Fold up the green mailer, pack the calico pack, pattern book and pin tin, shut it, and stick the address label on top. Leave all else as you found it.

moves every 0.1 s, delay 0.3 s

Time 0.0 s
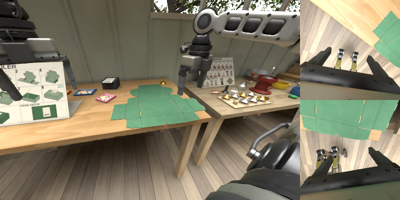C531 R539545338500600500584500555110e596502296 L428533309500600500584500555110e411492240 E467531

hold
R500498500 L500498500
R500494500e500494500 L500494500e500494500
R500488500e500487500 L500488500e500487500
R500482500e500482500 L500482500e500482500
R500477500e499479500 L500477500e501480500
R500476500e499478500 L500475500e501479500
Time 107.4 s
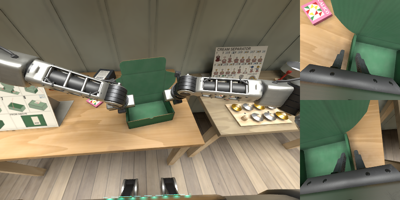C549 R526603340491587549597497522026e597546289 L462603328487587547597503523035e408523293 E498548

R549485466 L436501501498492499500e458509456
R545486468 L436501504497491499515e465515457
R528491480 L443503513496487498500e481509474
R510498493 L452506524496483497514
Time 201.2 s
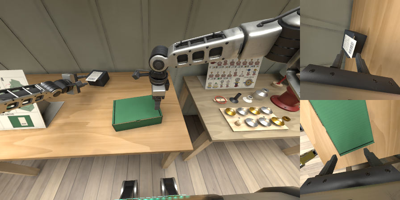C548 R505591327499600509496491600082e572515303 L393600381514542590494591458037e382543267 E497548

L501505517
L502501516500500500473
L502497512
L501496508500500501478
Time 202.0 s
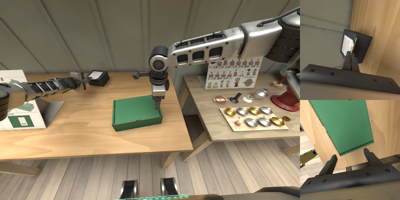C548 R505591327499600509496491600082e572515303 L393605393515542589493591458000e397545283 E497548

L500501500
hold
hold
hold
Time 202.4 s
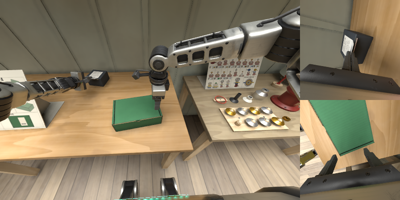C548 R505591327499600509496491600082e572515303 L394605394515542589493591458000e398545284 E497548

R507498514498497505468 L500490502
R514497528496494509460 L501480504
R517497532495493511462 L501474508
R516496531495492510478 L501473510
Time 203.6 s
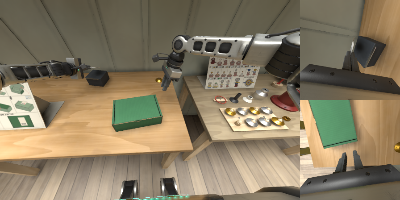C548 R516589347476597495481501598020e581525301 L400585395513543589494590457000e391531280 E497548

L551493460499498500500
L552495460499497500500
L551496460499497500500
L550498461498497500500
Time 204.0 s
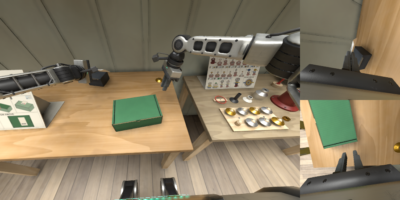C548 R516588347476597495480500598020e581524301 L420580379510543590495590457000e382537268 E497548

L545500466498496499500e513505516
L538501471498496499500
L532502474498496500500
L530503475498495500500
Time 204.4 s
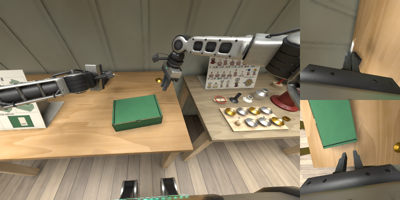C548 R516589347476597495481500598020e581525301 L442577361505544590497590456000e382540269 E497548

L531503476499495500500
L531502476499495500500
L530502475498494500500e530508523
L529502475498494500500e534506523
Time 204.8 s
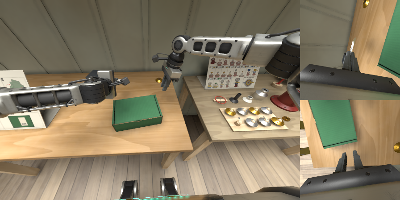C548 R516589347476597495481500598020e581525301 L456578349499546589501589454000e389543277 E497548

L529501476499494500500e536505522
L530502476499495500500e539507520
L530502475498495500500
L529502475498494500500
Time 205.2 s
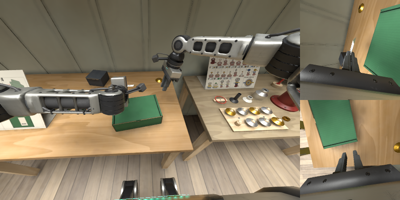C548 R516589347476597495481500598020e581525301 L470578338492548587505588452000e402547286 E497548

L523501481499495500500
L511500491
hold
hold
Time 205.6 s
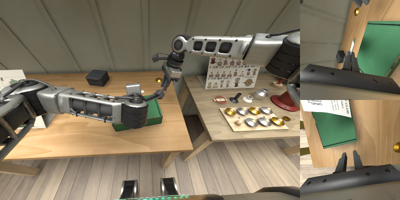C548 R516588347476597495481500598020e581524301 L483579327485550585509587451000e420551294 E497548

hold
L499512504
L498523507
L498526506
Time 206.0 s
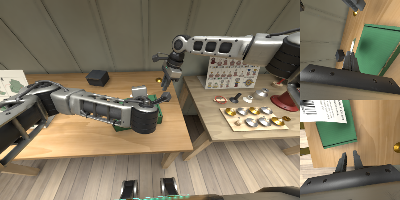C548 R516588347476597495481500598020e581524301 L485579325483550585510587451000e424552295 E497548

R499501500 L499522503
R492504497500500498500 L500517499
R484507494500500497500e486497505 L500512496501500500500
R480509492501500496500 L501509494502500500500
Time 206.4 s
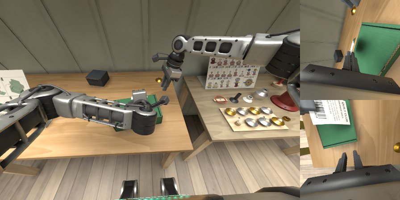C548 R516588347476597495481500598020e581524301 L485586327483550585510587451000e423555293 E497548

R478509492501500495500 L502509493502500500500
R476511491501499495500 L502510493502500501500
R473511490501500496500 L501511494502500501500e505504499
R471511489501500496500 L501512494502500500500e504504499
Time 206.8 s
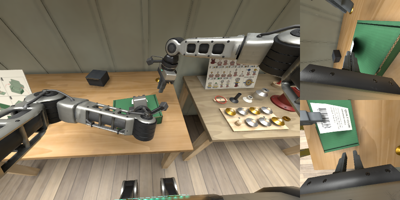C548 R510591345480598496481500598020e576524303 L485592326483549586510587453000e424559292 E497548

R471511490500500496500 L501512494502500500500
R469511489499500496500 L501512495502500501500
R469512489498500497500 L501512496502500501500
R476514491e475507501 L500509498502500500500
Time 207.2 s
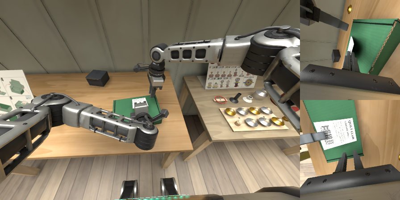C548 R498596340487599497480500598020e565525305 L485597323482546587509589455000e426561291 E497548

R484516494499500499500e482507500 L500506499
R492518497e487508500
R496517498501500500500e494509500 L500501500500500500510
R499510500504500501500 L500499500500500500508
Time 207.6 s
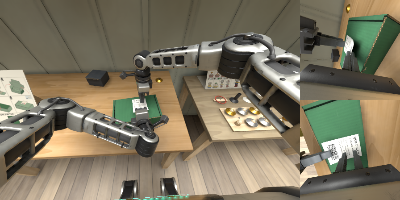C548 R486602336492600495480503598020e552528307 L486602322482543589509590458000e427564290 E497548

R499506499507500502500 L501500499500500500503
R499506499509500502500
R499506499508501502500 L500499499
R499506499505500502500 L500498497
